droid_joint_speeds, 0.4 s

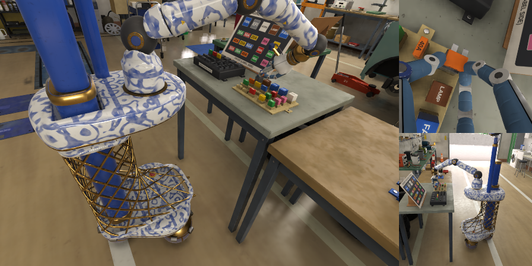R joints 30 62 12 59 31 81 -33, 619 -71 909, 0 71 -71, 100 -1 -1, 15, tips 0 -37 146, 5 2 146, -5 2 147. Torso joints 533. Base. Camera -129 -655 1254, 44 64 -63, 85 -52 7

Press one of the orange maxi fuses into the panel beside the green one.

[0.01, -0.08, 0.03, -0.04, -0.03, 0.10, 0.07, 0.76, 0.000, 0.000, 0.000, 0.000, 0.000, 0.000, 0.000, 0.000, 0.000, -0.002, 0.000, 0.000, 0.000]
